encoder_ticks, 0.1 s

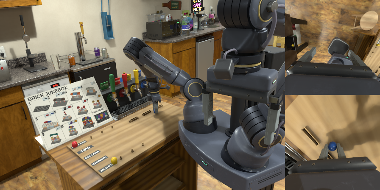R joints 20 44 -79 119 65 47 56, 127 -527 31, 0 0 -100, 14 99 0, 27. L joints -18 -5 -21 79 -22 104 17, 331 369 429, 0 0 -100, 42 -91 0, 110. Torso joints 514. Base. Camera 631 677 674, -31 -87 -38, -93 36 -8
2271,2546,1145,3399,2789,2579,2682,27,1841,1988,1809,2949,1793,3229,2237,110,514,0,0,2048

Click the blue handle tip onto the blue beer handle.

2227,2512,1061,3375,2708,2634,2717,10,1841,1988,1809,2950,1793,3228,2237,110,515,0,0,2048
